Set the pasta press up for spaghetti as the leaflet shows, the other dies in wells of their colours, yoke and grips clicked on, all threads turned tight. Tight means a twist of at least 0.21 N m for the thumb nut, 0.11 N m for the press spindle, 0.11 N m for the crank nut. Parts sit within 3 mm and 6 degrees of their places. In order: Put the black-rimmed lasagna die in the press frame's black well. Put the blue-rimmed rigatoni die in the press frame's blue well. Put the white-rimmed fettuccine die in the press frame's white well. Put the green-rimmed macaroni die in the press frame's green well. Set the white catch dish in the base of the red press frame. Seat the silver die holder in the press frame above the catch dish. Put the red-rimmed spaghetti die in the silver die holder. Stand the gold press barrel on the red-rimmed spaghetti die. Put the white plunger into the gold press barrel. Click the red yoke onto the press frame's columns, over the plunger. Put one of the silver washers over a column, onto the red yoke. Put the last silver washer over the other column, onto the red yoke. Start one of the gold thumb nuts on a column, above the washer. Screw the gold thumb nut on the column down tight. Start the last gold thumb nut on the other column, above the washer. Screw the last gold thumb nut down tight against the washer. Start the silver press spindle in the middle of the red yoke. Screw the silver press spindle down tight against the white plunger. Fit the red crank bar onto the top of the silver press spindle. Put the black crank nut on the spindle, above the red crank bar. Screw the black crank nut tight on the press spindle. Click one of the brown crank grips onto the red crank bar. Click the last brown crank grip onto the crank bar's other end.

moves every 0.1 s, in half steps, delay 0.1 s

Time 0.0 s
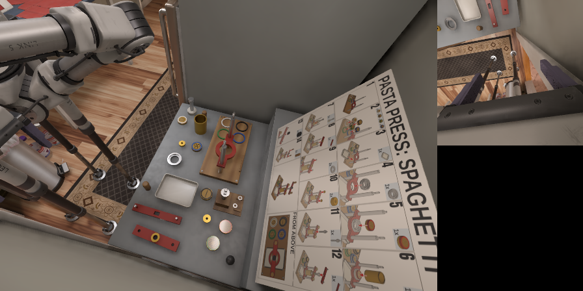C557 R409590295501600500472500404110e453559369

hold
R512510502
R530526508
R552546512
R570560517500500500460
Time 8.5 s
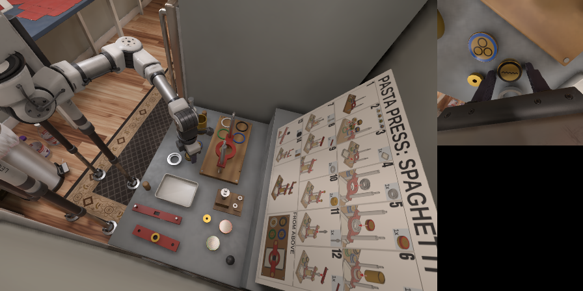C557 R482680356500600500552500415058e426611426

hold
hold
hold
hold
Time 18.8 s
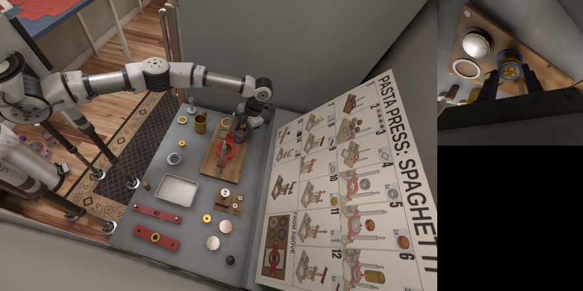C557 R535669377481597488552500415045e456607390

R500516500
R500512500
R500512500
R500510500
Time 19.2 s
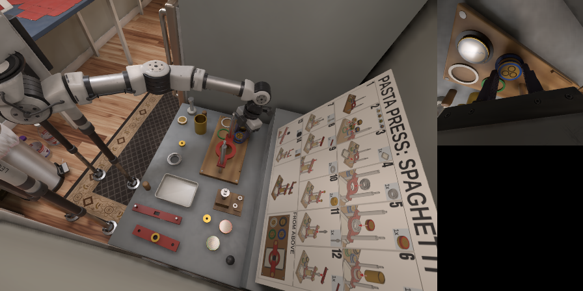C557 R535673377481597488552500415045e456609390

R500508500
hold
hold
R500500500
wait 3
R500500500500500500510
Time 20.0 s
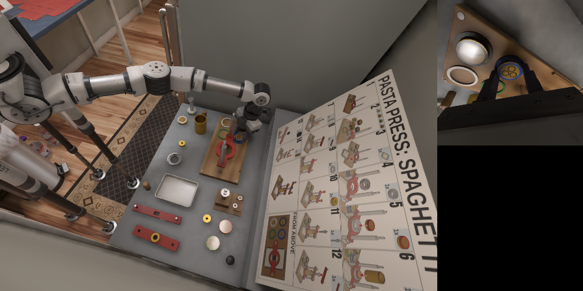C557 R535674377481597488552500415045e456610389

hold
hold
hold
R498494500
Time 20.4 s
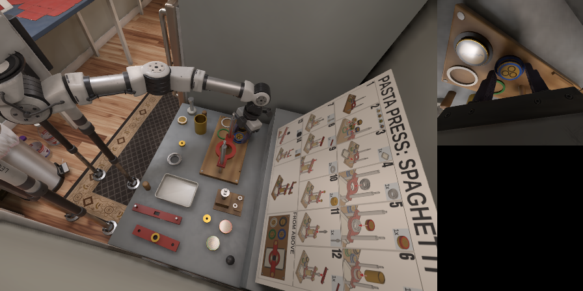C557 R535674377481597488552500415055e456610389

R492478502
R480462510500500498500
R454452520502500496500
R428450529502500494500
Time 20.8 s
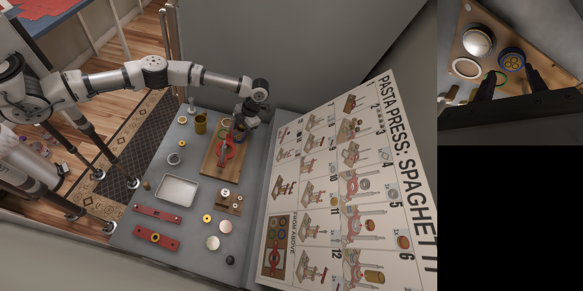C557 R532668379482598488552500415055e454608394

R412450537502500494500
R402452541504500494500
R398460543504500492500
R396470545504500492503
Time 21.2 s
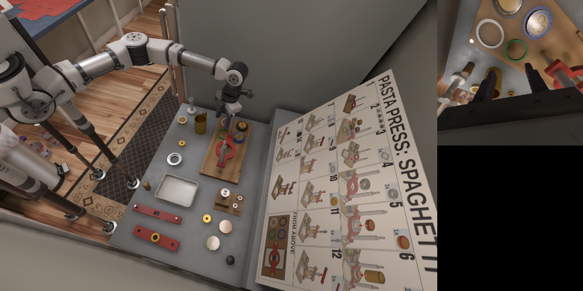C557 R512658387488599492552500415055e437602418

R392482545504500492500
R392492545504500492500
R392506545504500492500
R398522543504500494500e388516541
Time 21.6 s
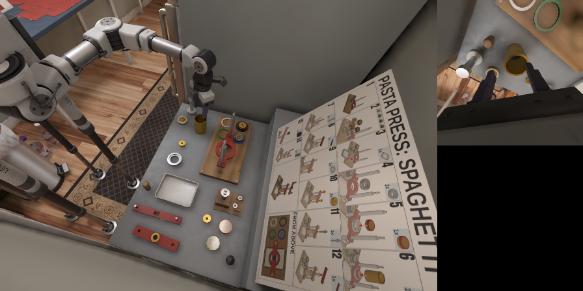C557 R489655397495600496552500415058e412599434

R410544537504500494500
R430558527504500496500
R460560516502500498500
R484546506
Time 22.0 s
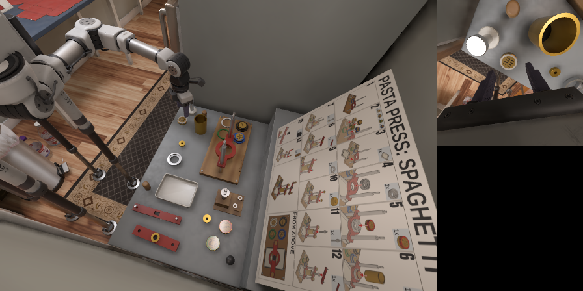C557 R471665404499600500552500415058e390604441

R496524502
hold
R500500500
hold
R500506498
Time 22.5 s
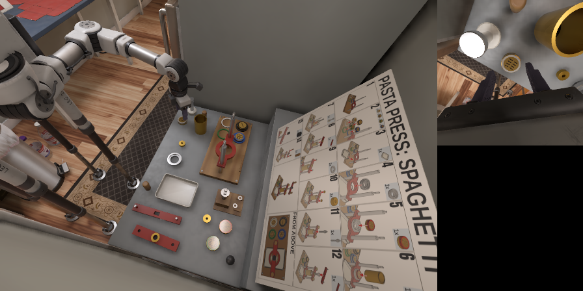C557 R470670405499600500552500415058e388606441

R500522498
R500534498500500498500
R498536498
R498532498
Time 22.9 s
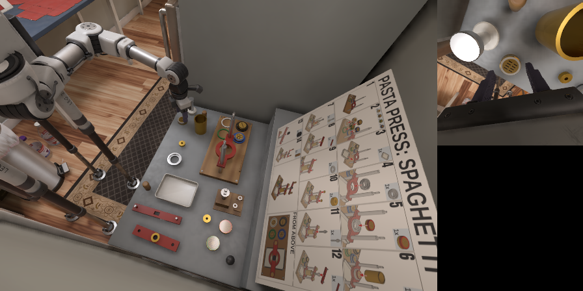C557 R470674405500600500552500415058e388608441

R500526498
R500518498
hold
hold
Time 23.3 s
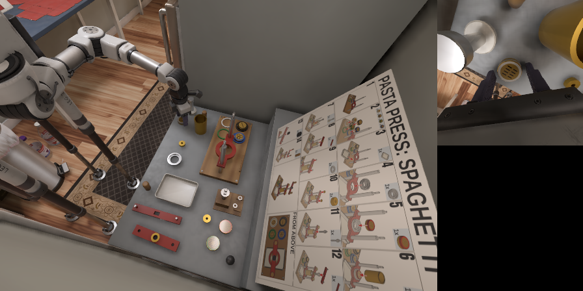C557 R470680404500600500552500415058e388611441

R500500500500500500472
hold
hold
hold
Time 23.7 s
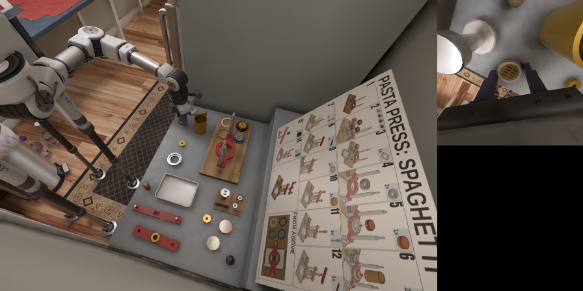C557 R470680404500600500552500415046e388611441

hold
hold
R500474502
R504446502e502476502
R514418500e514464500
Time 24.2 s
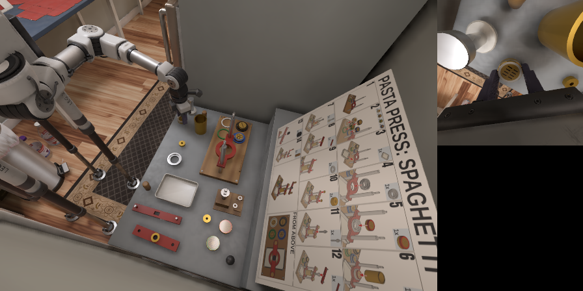C557 R470676404500600500552500415045e388610441

R530404498e532456496
R558412495e558458491
R584432491
R604460491502500500500
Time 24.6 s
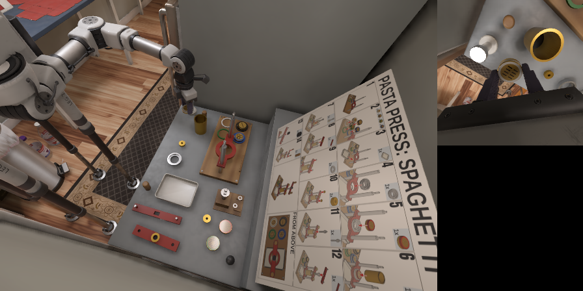C557 R479657403500600500552500415045e394602440

R614486489
R616512489
R612532489
R606546489
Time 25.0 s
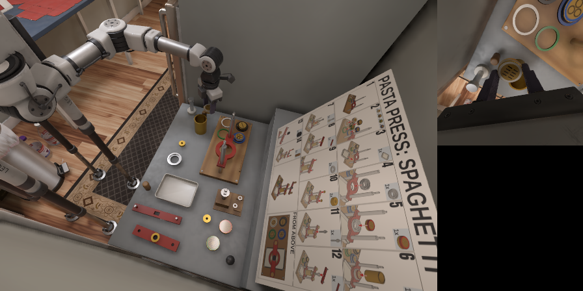C557 R504656401499600500552500415045e416599432

R594552491
R568552495
R542544498502500498500
R518526500
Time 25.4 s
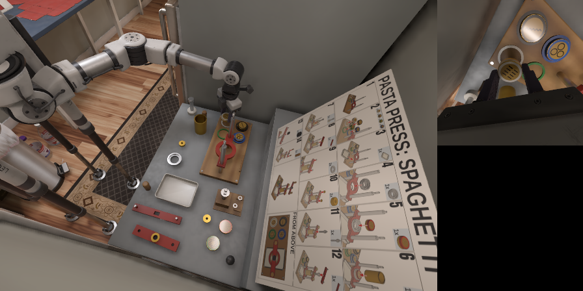C557 R522666398500600499552500415045e433604421

hold
R500500502
hold
R500502500
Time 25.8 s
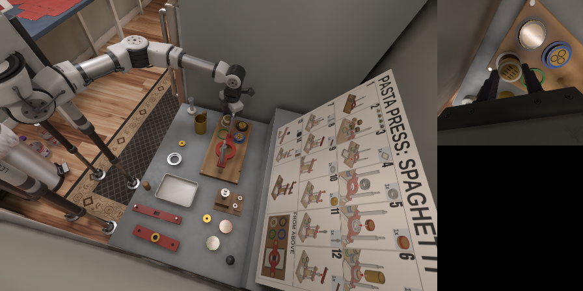C557 R523668398500600500552500415045e435606419

R500510502
R500516502
R500516502
R500512502
